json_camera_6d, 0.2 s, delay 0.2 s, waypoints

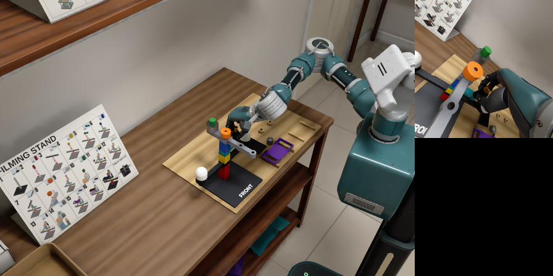R 105 -13 1459, -3 67 74, -76 -50 42, 5, tips 21 38 122, 25 64 126, 5 53 122, -10 43 56, -22 42 51. Base. Camera 1179, 1 -73 -69
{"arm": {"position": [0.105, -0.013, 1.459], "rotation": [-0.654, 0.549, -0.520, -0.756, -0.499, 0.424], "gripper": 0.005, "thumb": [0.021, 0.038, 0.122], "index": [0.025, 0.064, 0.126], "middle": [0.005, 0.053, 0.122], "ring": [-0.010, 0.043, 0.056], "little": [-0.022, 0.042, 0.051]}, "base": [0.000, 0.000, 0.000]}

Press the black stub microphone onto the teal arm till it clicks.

{"arm": {"position": [0.104, -0.001, 1.466], "rotation": [-0.652, 0.555, -0.516, -0.758, -0.481, 0.441], "gripper": 0.000, "thumb": [0.023, 0.079, 0.096], "index": [0.019, 0.035, 0.114], "middle": [0.004, 0.037, 0.112], "ring": [-0.010, 0.043, 0.056], "little": [-0.021, 0.041, 0.052]}, "base": [0.000, 0.000, 0.000]}
